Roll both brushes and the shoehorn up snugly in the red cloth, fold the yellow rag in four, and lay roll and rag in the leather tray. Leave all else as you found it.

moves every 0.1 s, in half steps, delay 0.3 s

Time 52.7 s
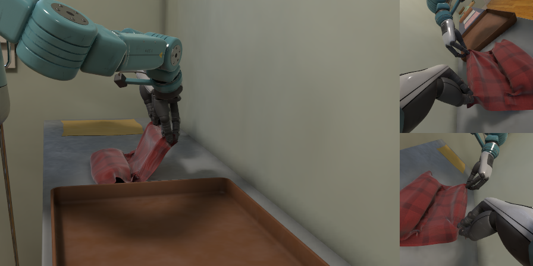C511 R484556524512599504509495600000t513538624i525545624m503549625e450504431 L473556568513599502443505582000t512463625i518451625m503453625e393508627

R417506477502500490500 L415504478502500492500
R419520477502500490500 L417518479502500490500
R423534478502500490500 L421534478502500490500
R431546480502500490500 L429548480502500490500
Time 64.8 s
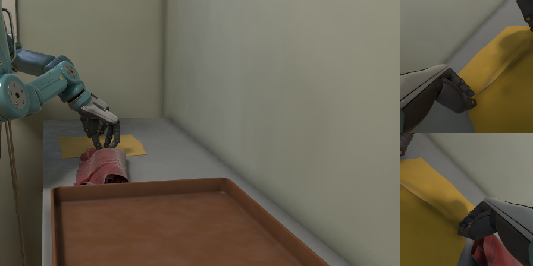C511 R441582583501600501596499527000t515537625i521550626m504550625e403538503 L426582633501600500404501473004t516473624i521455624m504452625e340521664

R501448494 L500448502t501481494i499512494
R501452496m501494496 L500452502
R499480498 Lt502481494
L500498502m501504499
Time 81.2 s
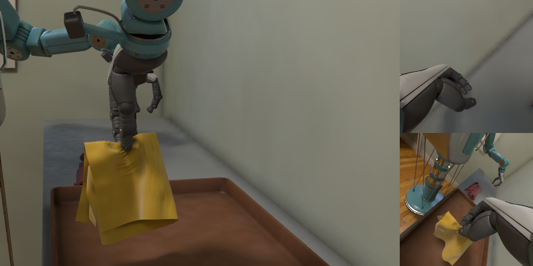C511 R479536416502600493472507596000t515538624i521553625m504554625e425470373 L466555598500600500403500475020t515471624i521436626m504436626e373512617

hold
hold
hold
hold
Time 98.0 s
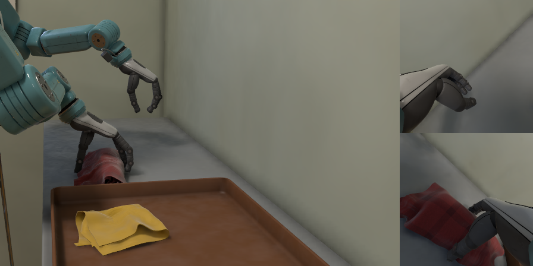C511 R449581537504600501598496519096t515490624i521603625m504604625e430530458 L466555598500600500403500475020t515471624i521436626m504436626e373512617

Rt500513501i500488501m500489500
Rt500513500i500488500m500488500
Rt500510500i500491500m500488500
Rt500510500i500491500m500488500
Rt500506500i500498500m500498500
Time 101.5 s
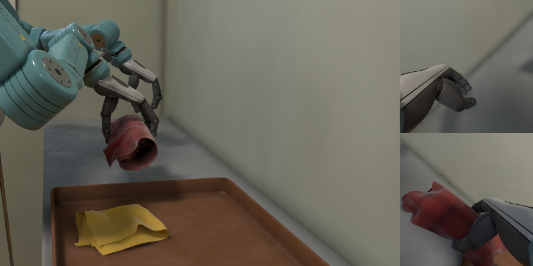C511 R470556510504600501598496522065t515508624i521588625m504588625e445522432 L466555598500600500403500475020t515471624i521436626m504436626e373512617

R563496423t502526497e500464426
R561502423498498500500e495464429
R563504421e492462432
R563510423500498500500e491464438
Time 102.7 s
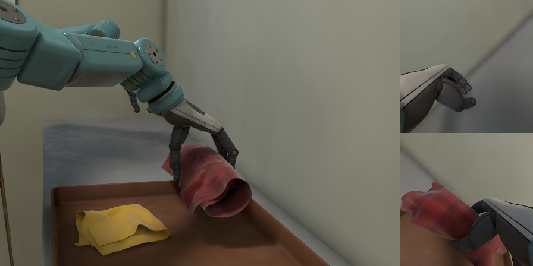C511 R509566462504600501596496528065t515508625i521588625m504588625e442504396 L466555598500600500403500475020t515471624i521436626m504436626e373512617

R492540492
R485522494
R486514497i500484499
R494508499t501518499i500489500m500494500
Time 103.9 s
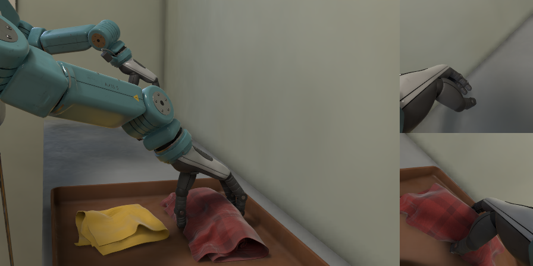C511 R509580458504600501596496528079t515500625i521593625m504593625e439508397 L466555598500600500403500475020t515471624i521436626m504436626e373512617

Rt500491500i500506501m500509500
Ri500506500
hold
Rt500499500
hold
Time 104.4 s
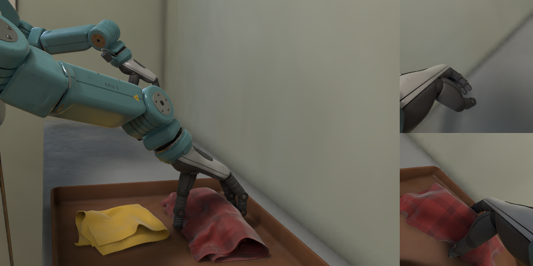C511 R509580458504600501596496528094t515492624i521601626m504601626e439508397 L466555598500600500403500475020t515471624i521436626m504436626e373512617

hold
hold
R496462501
R492422500e507460471
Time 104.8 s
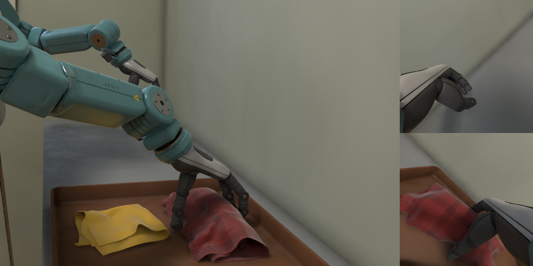C511 R509580458504600501596496528096t515491624i521601626m504602625e439508397 L466555598500600500403500475020t515471624i521436626m504436626e373512617

R484402500
R473408499
R461414500
R448420501
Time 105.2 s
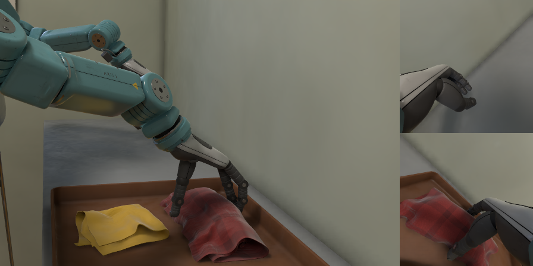C511 R508569458504600501596496528096t515491624i521601626m504602625e439502393 L466555598500600500403500475020t515471624i521436626m504436626e373512617

R434430502
R430442501
R452468500
hold
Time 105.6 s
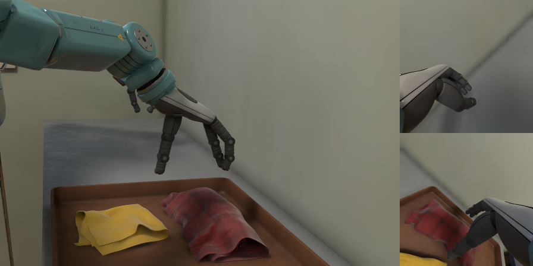C511 R498552458504600501596496528096t515491624i521601626m504602625e437494386 L466555598500600500403500475020t515471624i521436626m504436626e373512617

R500500502
hold
R500500500
hold
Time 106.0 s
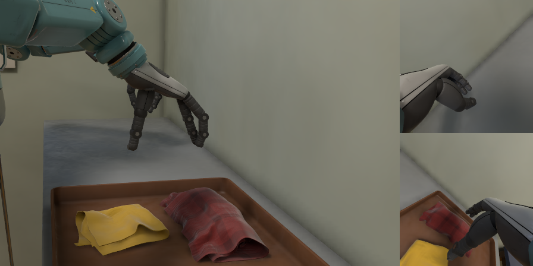C511 R490546458504600501596496528096t515491624i521601626m504602625e435492383 L466555598500600500403500475020t515471624i521436626m504436626e373512617

hold
hold
hold
hold
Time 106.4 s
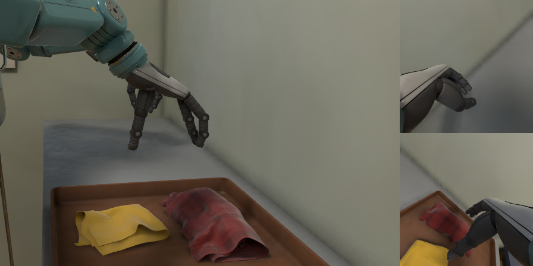C511 R490546458504600501596496528096t515491624i521601626m504602625e435492383 L466555598500600500403500475020t515471624i521436626m504436626e373512617

hold
hold
hold
hold
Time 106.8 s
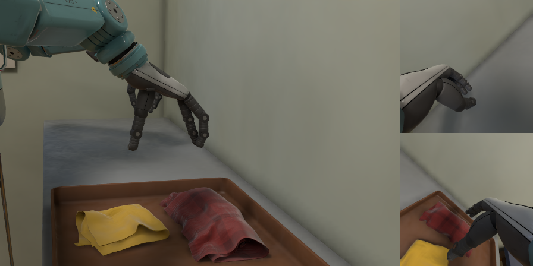C511 R490546458504600501596496528096t515491624i521601626m504602625e435492383 L466555598500600500403500475020t515471624i521436626m504436626e373512617

done
